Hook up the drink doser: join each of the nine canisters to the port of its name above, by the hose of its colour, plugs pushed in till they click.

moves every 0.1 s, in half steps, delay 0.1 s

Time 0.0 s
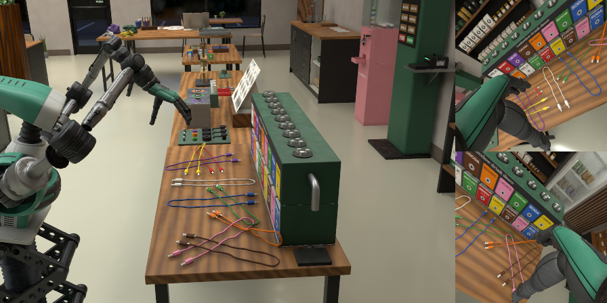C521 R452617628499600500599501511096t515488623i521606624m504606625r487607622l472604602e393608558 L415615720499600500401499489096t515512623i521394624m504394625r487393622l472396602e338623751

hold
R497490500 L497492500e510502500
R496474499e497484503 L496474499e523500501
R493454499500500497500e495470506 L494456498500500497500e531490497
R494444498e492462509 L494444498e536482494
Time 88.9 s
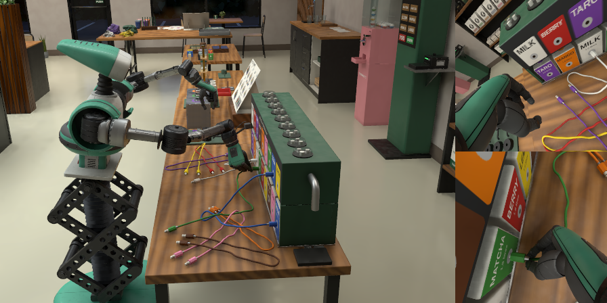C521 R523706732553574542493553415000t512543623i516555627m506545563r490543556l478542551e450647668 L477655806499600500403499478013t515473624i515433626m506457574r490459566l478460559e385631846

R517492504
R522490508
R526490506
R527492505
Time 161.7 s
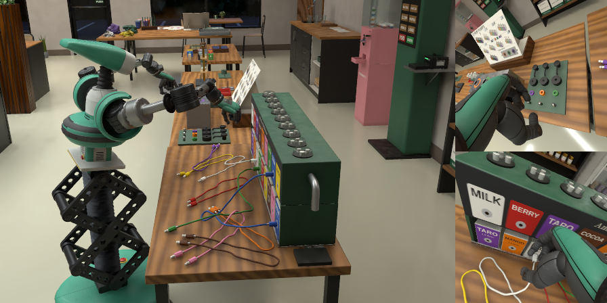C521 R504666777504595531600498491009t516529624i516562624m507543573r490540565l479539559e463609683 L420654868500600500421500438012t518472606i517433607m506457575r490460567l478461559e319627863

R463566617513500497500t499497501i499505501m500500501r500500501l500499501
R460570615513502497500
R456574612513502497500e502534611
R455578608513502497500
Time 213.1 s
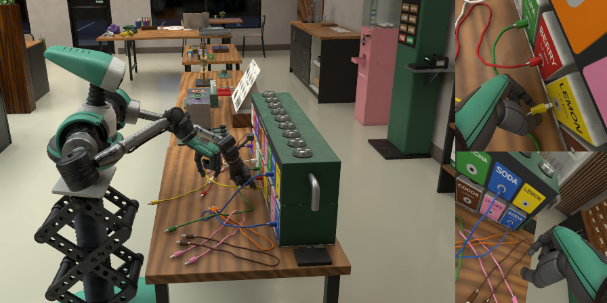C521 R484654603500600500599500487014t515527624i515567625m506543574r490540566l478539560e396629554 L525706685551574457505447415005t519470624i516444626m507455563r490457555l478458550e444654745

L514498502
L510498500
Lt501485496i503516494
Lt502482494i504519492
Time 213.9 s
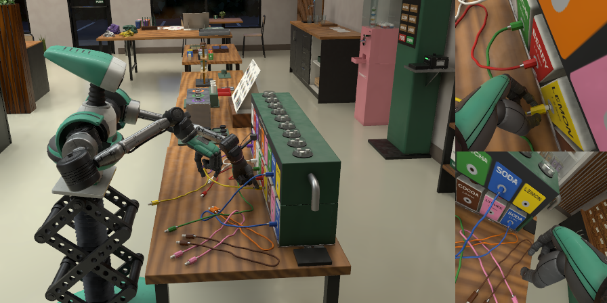C521 R484654603500600500599500487014t515527624i515567625m506543574r490540566l478539560e396629554 L528706685552574456505447416005t517470624i516445625m507455562r490457555l478458550e445653743

L506502499500496503500t506476491i505524489
L510502500499494504500t505484495i503515494m500500499
L513500500499492504500t505482494i503517493
L513498500501490506500t506478493i504521491
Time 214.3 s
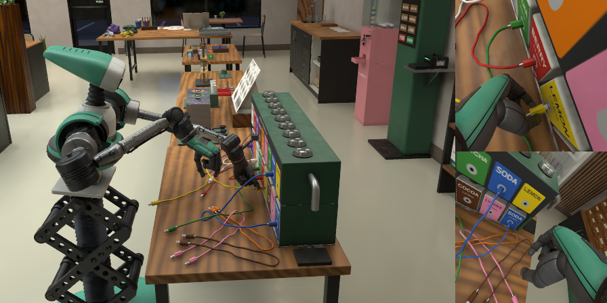C521 R484654603500600500599500487014t515527624i515567625m506543574r490540566l478539560e396629554 L529706685551575458510447416005t519470624i516445626m507455562r490457555l478458550e445653740

L513496500501490506500t504475491i505525489m500500501
L512496502501492506500t504472489i506528486
L510496503500494503500t504469486i507531483
Lt505467485i507533481
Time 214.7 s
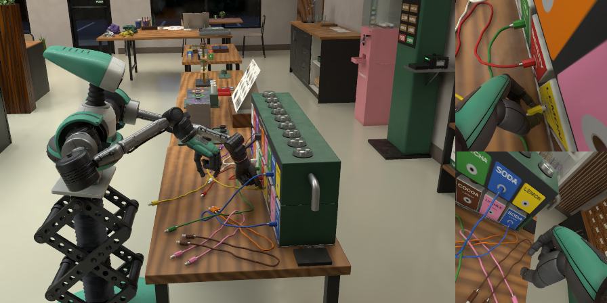C521 R484654603500600500599500487014t515527624i515567625m506543574r490540566l478539560e396629554 L530705685551577461516447416004t518469624i516444626m507455563r490457555l478458550e445651735

hold
hold
hold
hold
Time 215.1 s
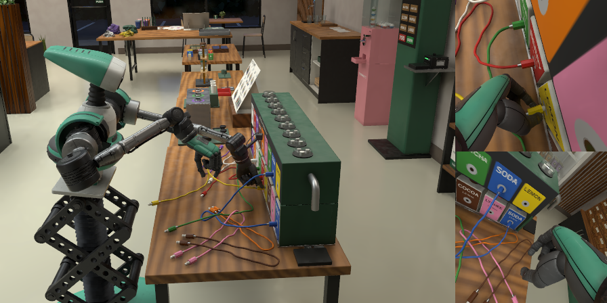C521 R484654603500600500599500487014t515527624i515567625m506543574r490540566l478539560e396629554 L531705685551577461516447416004t519469624i516445626m507455563r490457555l478458550e445651735

Lt502475490i505525487
Lt501491498i502509497
L500500500501498496500t500501500i500499500
L498500499501496493500t501502500i500499500
L494502498500494490500t501502500i500499500
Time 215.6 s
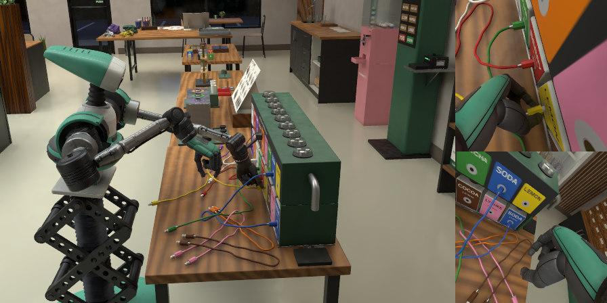C521 R484654603500600500599500487014t515527624i515567625m506543574r490540566l478539560e396629554 L531705685553576462515447416007t519471624i516442626m507455563r490457555l478458550e445652736

L488502498500494490500t501502500i500499500
L476500498t499504500i499495499m500501502r500501501l500501501
L467500496t497503500i498492499m500499504r500503503l501503503
L473500498t497501500i499494499m500500505r500501505l500501504
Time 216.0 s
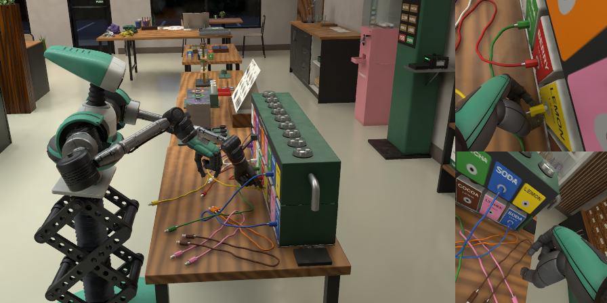C521 R484654603500600500599500487014t515527624i515567625m506543574r490540566l478539560e396629554 L528705685558573464515447417011t519474624i516439626m507455564r490458556l478459551e445654740

Lt497498500m500503505r500501504l501502504
Lt498496500i500501500m500503505r500501507l501501505
Lt498498500i500502500m499501506r500501506l501501505
Lt499496500i500504500
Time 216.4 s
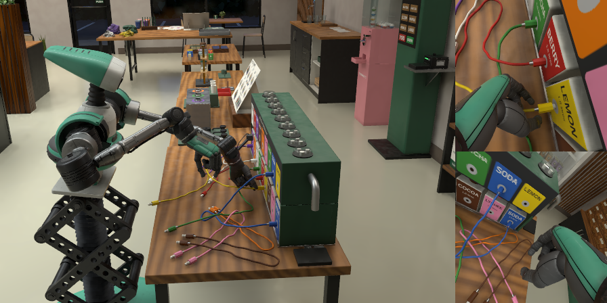C521 R484654603500600500599500487014t515527624i515567625m506543574r490540566l478539560e396629554 L525706685558573464515447417011t516472624i515435625m507458570r490460563l478461556e444654741

Lt500496500i501504500
Li500504500r500500501
Lt500497500i500504500
Lt500497500i500504500
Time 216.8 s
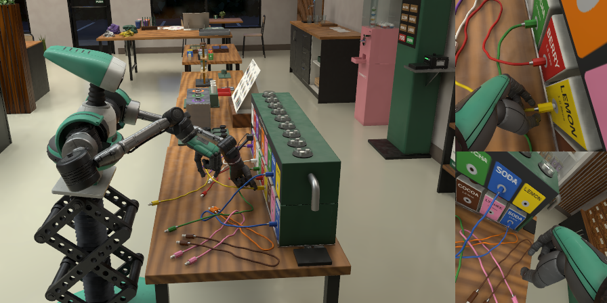C521 R484654603500600500599500487014t515527624i515567625m506543574r490540566l478539560e396629554 L525706685558573464515447417005t515468624i516439625m506457574r490460566l478461559e444654741

Lt500497500i501505500
Lt500497500i501505500
Lt500497500i500501500
Lt500496500
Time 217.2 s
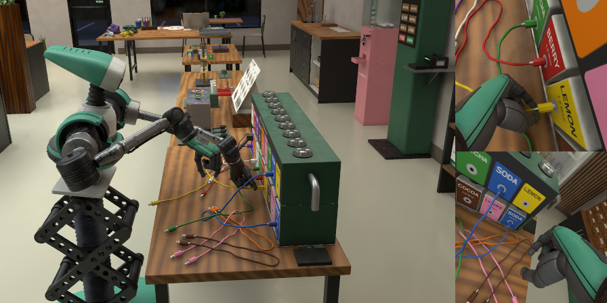C521 R484654603500600500599500487014t515527624i515567625m506543574r490540566l478539560e396629554 L525706685558573464515447417000t515465624i516443626m506457574r490460566l478461559e444654741

Li500499499
Lt500499500i500503499
Lt501492497i502512496m500500499r500500499l500500499
Lt501484494i503520493m501500497r500500497l501500497
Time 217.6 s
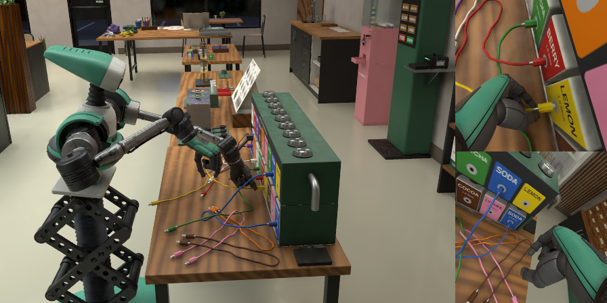C521 R484654603500600500599500487014t515527624i515567625m506543574r490540566l478539560e396629554 L525706685558573464515447417000t515463624i516442626m506456574r490460566l478461559e444654741

Lt502478491i504524490
Lm500500497r500500497
Lt501485495i503516494m500500497r500500497l501499497
Lt500487496i501513495m500500497
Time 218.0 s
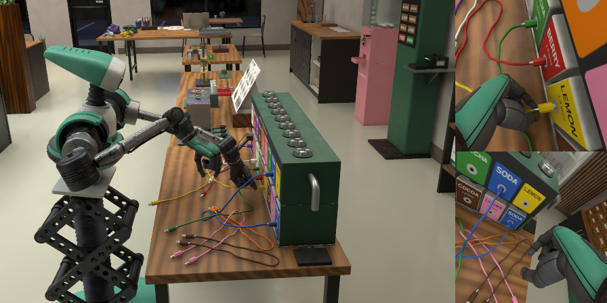C521 R484654603500600500599500487014t515527624i515567625m506543574r490540566l478539560e396629554 L525706685557573464515447417000t516464624i518446625m506456571r490460563l479461556e444654741

L504500501t500484495i501516494m500500497r500500497
L504500501t500486495i502514495m500500497r500500497l500500498
L506498502m500500497l500500498
L509496502t501483494i503517493m500500497r500499497
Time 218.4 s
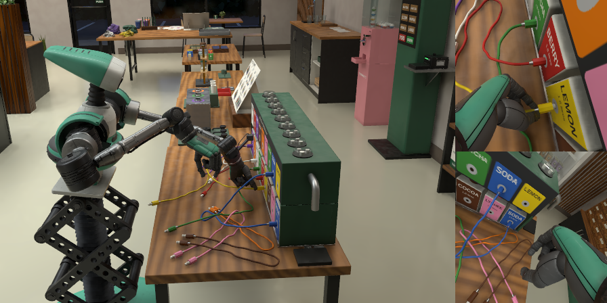C521 R484654603500600500599500487014t515527624i515567625m506543574r490540566l478539560e396629554 L525706685557573464515447417000t515464625i516446626m506456567r490460559l479460553e444654741

L513494500t502481493i504519492m500500497l500499499
L517494498t502478492i504521491m500499498l500499499
L523494498t503476490i505524489m500499498r500499499
L527494499t503474489i505526487l500499499
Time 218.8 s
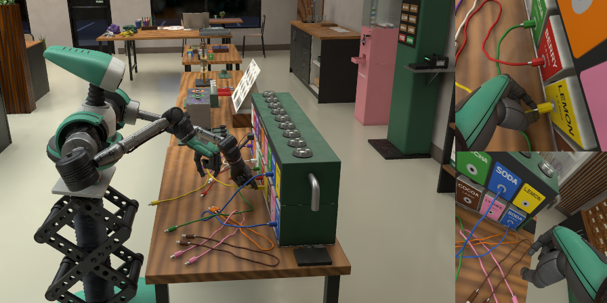C521 R484654603500600500599499487014t515527624i515567625m506543574r490540566l478539560e395629554 L526705684557574464515447417000t514463624i516445626m506456564r490459557l479459552e445653739

L530494499t504474489r499499499
L528498500r499499499
L530500501
L530502504r500499499
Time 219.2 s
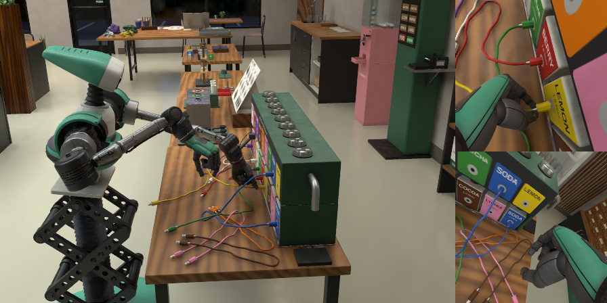C521 R483654603501600500599499487014t515527624i515567625m506543574r490540566l478539560e395629554 L527704684556574464516447417000t513462624i516444626m506455563r490458556l478458551e445653737

L530500507
L528498507
L522492502i506529487
L521492499
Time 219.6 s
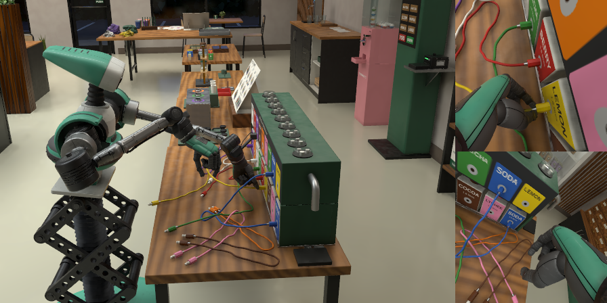C521 R484654603501600500599499487014t515527624i515567625m506543574r490540566l478539560e396629554 L528704685556574464516447417000t512461624i516443626m506455563r490457556l478458551e445653737

L523492498
L523494498i506530486
L521496499
hold
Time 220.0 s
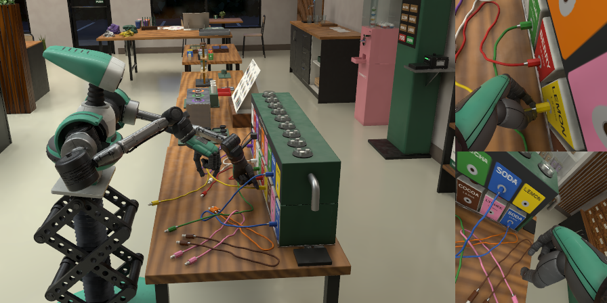C521 R483654603501600500599499487014t515527624i515567625m506543574r490540566l478539560e396629554 L528704684556574464516447417000t511460623i516443627m506455563r490457556l478458551e445653737

hold
L509498502500500497500t506480491i505527488m500500501r500500501l500500501
L497498503498500499500t505493497i503513495m500502503r500501504l501501503
L496498502t504508500i500497498m500500506r500502508l501502507
L496494502t503513501i499490499m500501507r500502505l500502505
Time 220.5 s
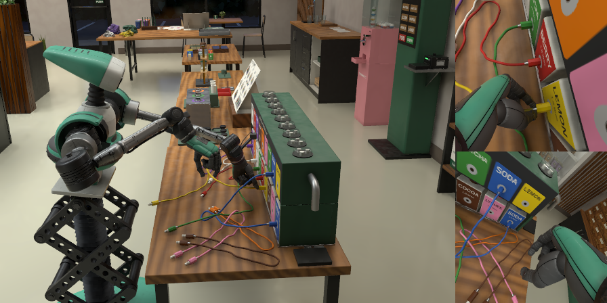C521 R485654603500600500599500487014t515527624i515567625m506543574r490540566l478539560e396629554 L528705684556574464517447417000t513462624i517443626m507456566r490459560l479460554e445653738

L496484507t502513501i498489499
L493478512i498490500m500500502r500500502l500500502
L489474517t500503500i499497500m500500502r500500502
L483470520502502501500m500500502e499486533
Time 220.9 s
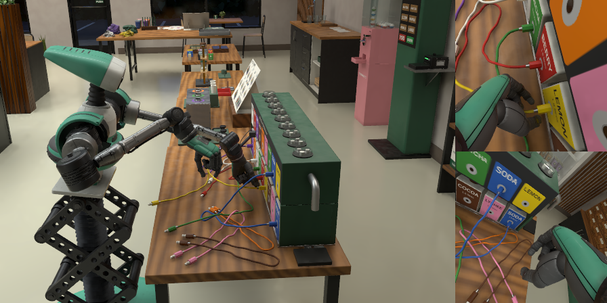C521 R484654603500600500599500487014t515527624i515567625m506543574r490540566l478539560e396629554 L527701686557574464516447417015t515474624i515432625m507456570r490460563l478461557e445652742

L470464527505510504500t500499500m500501503r500500502l501500502e496486549
L455458535506522508500t500499500i500501500m500500502r500500502e492482566
L443452556511538512500m500500502e486480589
L438444578516550516500
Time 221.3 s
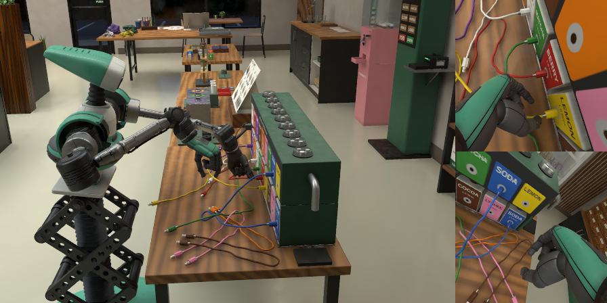C521 R484654603500600500599500487014t515527624i515567625m506543574r490540566l478539560e395628554 L520694692550577461509450414014t515473624i515432625m507457573r490460566l479461560e443649755

L436440595520558517500
L440438601521560515500
L442440605524560512500e448460600
L443442606525560510500e441458594
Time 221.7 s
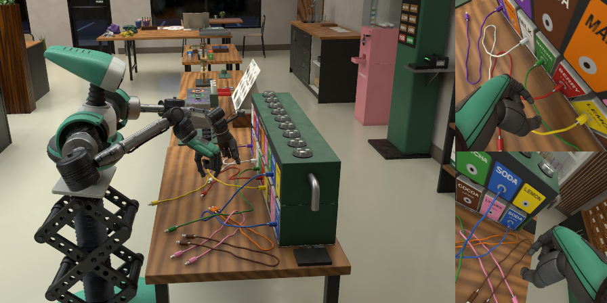C521 R484654603500600500599500487014t515527624i515567625m506543574r490540566l478539560e396629554 L506683711526586457479461410013t515473624i515433625m507457574r490459566l479461560e435643776

L443442606526560509500e433460587
L445444607525560508500
L445446607527560505500
L447446607527560502500
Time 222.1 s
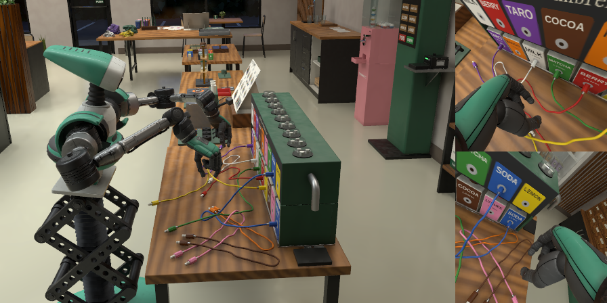C521 R484654603500600500599500487014t515527624i515567625m506543574r490540566l478539560e395628554 L494672732505594466445475421013t515473624i515433625m507457574r490459566l479461560e420636793

L447446607528562497500
L447446607528562495500
L448450600528562495500
L454456589526558493500
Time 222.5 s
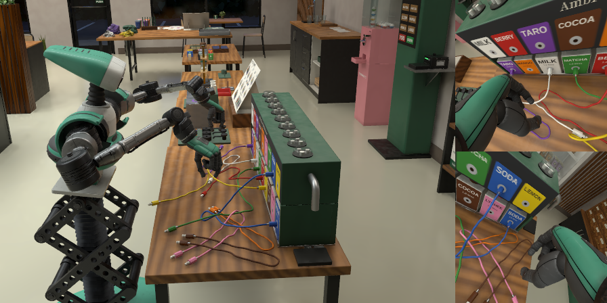C521 R484654603500600500599500487014t515527624i515567625m506543574r490540566l478539560e395628554 L484661755497599485416489447013t515473624i515433625m507457574r490459566l479461560e399632805

L465466570520552491500
L475476549516540490500
L487488525509524495500
hold
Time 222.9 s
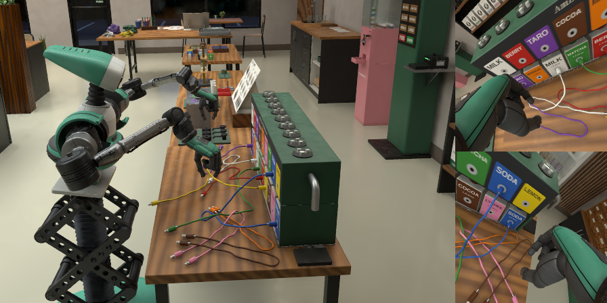C521 R484654603500600500599500487014t515527624i515567625m506543574r490540566l478539560e395628554 L477655768501600499403500477013t515473624i515433625m507457574r490459566l479461560e384631809

L502500501
hold
hold
hold
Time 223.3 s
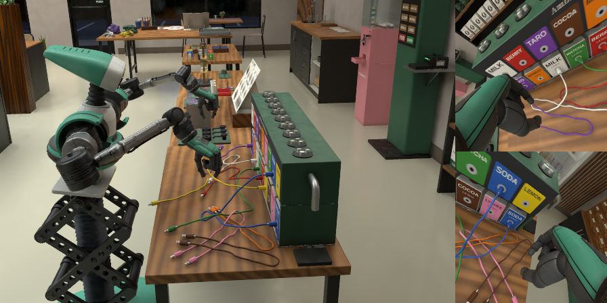C521 R484654603500600500599500487014t515527624i515567625m506543574r490540566l478539560e395628554 L477655769500600500402500478013t515473624i515433625m507457574r490459566l479461560e384631809

R499502504503500500500
R498504514509498502500
R500508526515496504500
R499510536522496505500
R497514547529496506500
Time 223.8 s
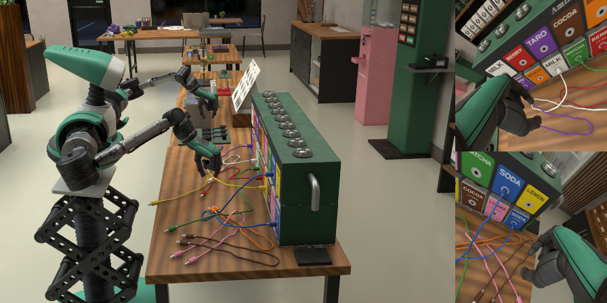C521 R484656608498600509599503489014t515527624i515567625m506543574r490540566l478539560e396628555 L477655769500600500402500478013t515473624i515433625m507457574r490459566l479461560e384631809

R494514557536496507500
R492510566542496509500
R491504573548496511500
R490498580555500515500
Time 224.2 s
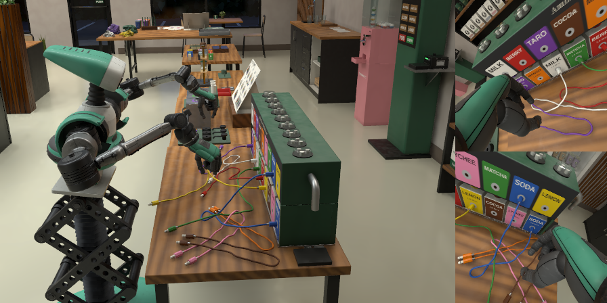C521 R482658622492593536599512493014t515527624i515567625m506543574r490540566l478539560e396629555 L477655769500600500402500478013t515473624i515433625m507457574r490459566l479461560e384631809

R491490583564504517500
R494480583570506519500
R497470578575512523500
R505458572581518528500
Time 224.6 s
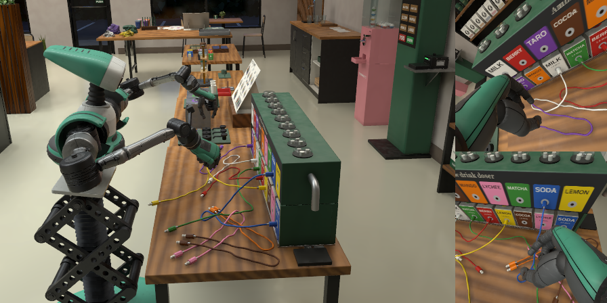C521 R481654638484570569597524497014t515527624i515567625m506543574r490540566l478539560e397630555 L477655769500600500402500478013t515473624i515433625m507457574r490459566l479461560e384631809

R514448561584524533500
R528440544589530537500
R542438524590536541500
R560444500591542547500e506504499
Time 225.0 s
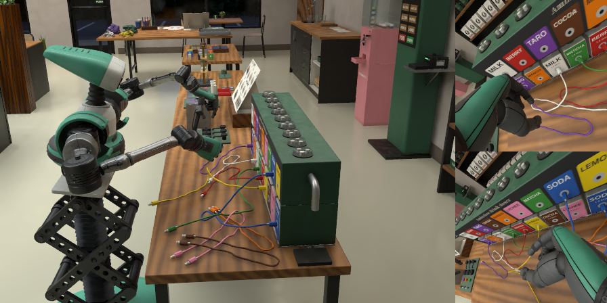C521 R485642650490516598588547501014t515527624i515567625m506543574r490540566l478539560e398632555 L477655769500600499402500478013t515473624i515433625m507457574r490459566l479461560e384631809

R574456476590550551500e504502501
R588470451591556557500e504504501
R590482432592560561500e504508501
R589486421595564564500e510504503
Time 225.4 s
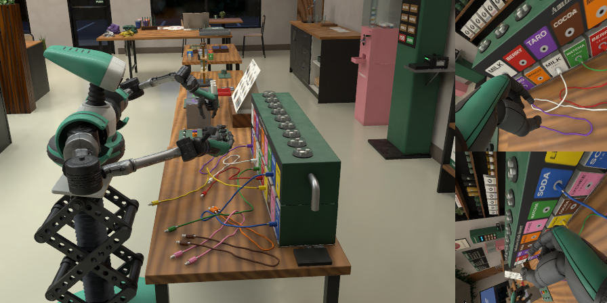C521 R503631644530458586568573511014t515527624i515567625m506543574r490540566l478539560e400633555 L477655769500600500402500478013t515473624i515433625m507457574r490459566l479461560e384631809

R578484422600564565500e513500503
R559484429603562564500e521492507
R537486440604560563500
R519502446601560563500
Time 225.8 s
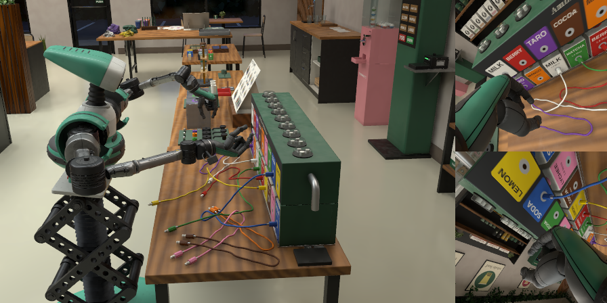C521 R519628626579444523544579542014t515527624i515567625m506543574r490540566l478539560e403632556 L477655769500600500402500478013t515473624i515433625m507457574r490459566l479461560e385631809

R509528442596560566500
R502554434587560567500
R499570429576560568500
R492580431568556569500e519502508
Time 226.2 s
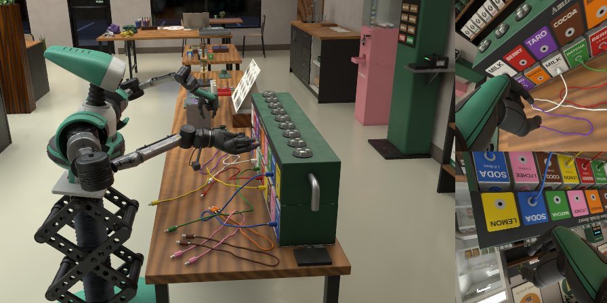C521 R521640609590498457537557573014t515527624i515567625m506543574r490540566l478539560e408630558 L477655769500600500402500478013t515473624i515433625m507457574r490459566l479461560e385631809

R480582442563550568500e521512509
R468580458562546567500e515510507
R457572477559540567500e515512507
R447554495556534564500e516508508
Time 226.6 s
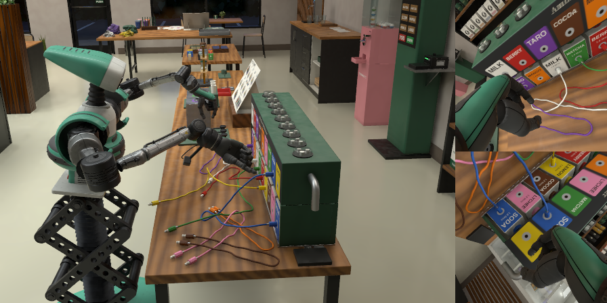C521 R514657599560557443539541582014t515527624i515567625m506543574r490540566l478539560e411632560 L477654769501600500402500478013t515473624i515433625m507457574r490459566l479461560e384630809

R440546510553528565500e515514507
R438528521551524563500e516512508
R437514526548518561500e512510507
R436502530546512557500e511512506
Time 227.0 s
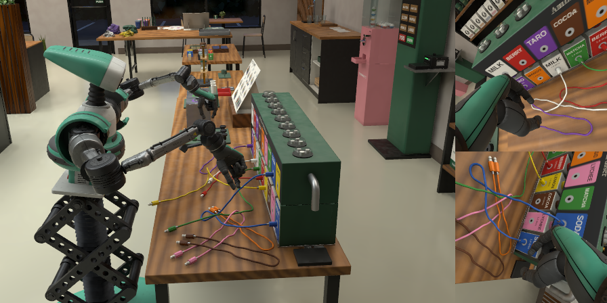C521 R500666604518591464539527588014t515527624i515567625m506543574r490540566l478539560e414635561 L477655769500600500402500478013t515473624i515433625m507457574r490459566l479461560e384631809

R439488530545508553500e511512506
R444480527540506549500e511512506
R451472524537502543500e512510507
R455470520533498538500e506512505
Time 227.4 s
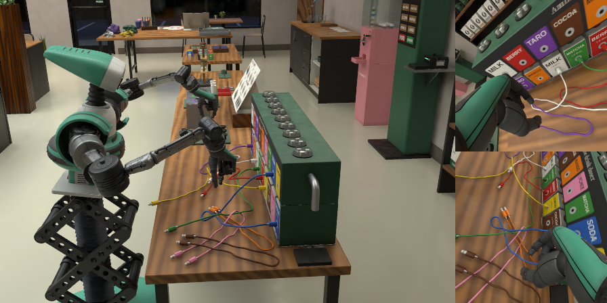C521 R487662610484598492536514592014t515527624i515567625m506543574r490540566l478539560e415637562 L477655769500600499402500478013t515473624i515433625m507457574r490459566l479461560e385631809

R459468515532498534500
R465468510527496530500
R471470507524496525500
R476474504517496520500
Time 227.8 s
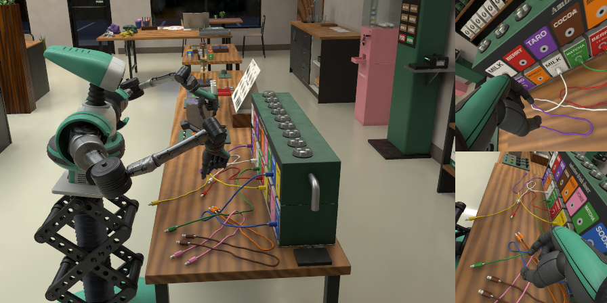C521 R479656613466594508532503595014t515527624i515567625m506543574r490540566l478539560e416638563 L477655769500600500402500478013t515473624i515433625m507457574r490459566l479461560e385631809

R480478502514496514500
R486484501511496512500
R492490501508498506500
hold
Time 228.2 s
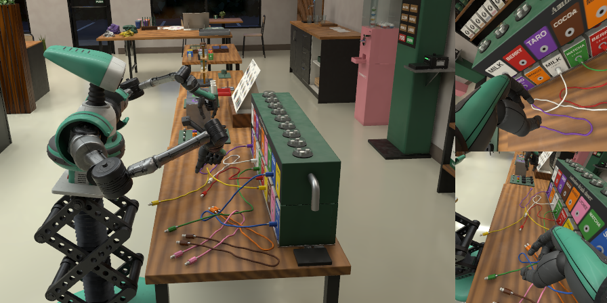C521 R475652614456588517530497595014t515527624i515567625m506543574r490540566l478539560e417639563 L477655769500600499402500478013t515473624i515433625m507457574r490459566l479461560e385631809

hold
hold
R504528501
R510560503
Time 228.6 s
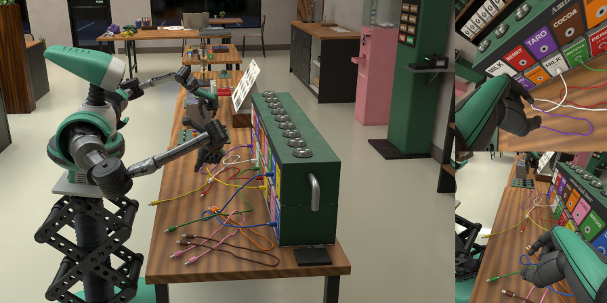C521 R476655614456588517530496595014t515527624i515567625m506543574r490540566l478539560e416639563 L477655769500600499402500478013t515473624i515433625m507457574r490459566l479461560e385631809

R515592504
R517606504
R513620503500500500500
R509624502
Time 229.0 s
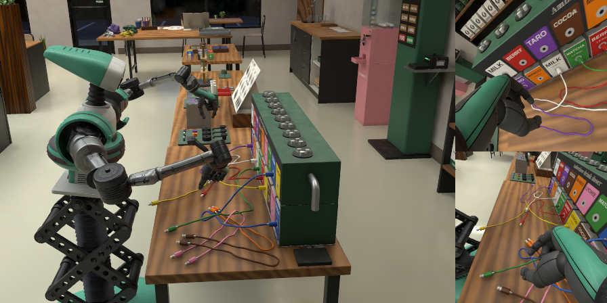C521 R479674615456588517529496595014t515527624i515567625m506543574r490540566l478539560e416645564 L477655769500600499402500478013t515473624i515433625m507457574r490459566l479461560e385631809

R500622500
R491614498500500500500
R484596494
R479576493
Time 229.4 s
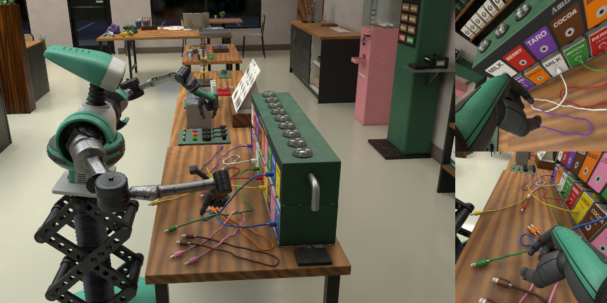C521 R477697615455588517529496596014t515527624i515567625m506543574r490540566l478539560e414651564 L477655769500600499402500478013t515473624i515433625m507457574r490459566l479461560e385631809

R484542494
hold
hold
hold
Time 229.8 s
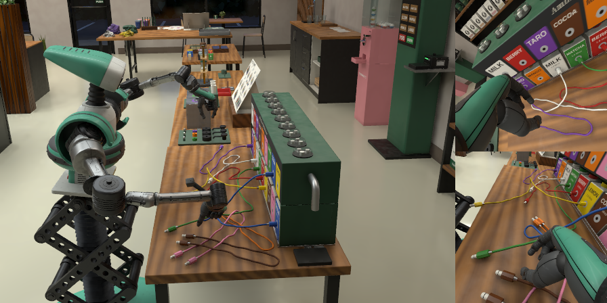C521 R475703614456588517530496595014t515527624i515567625m506543574r490540566l478539560e412653563 L477655769500600499402500478013t515473624i515433625m507457574r490459566l479461560e385631809

R500500500
R488508495500498500500
R470520486500496500500
R457534480500496500500
R460546480498496499500
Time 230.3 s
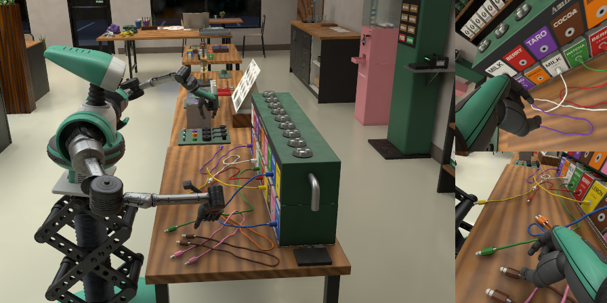C521 R470706612456588516528496596014t515527624i515567625m506543574r490540566l478539560e409652562 L477655769500600499402500478013t515473624i515433625m507457574r490459566l479461560e385631809

R472550487
R487542494
R497530497
R500522500
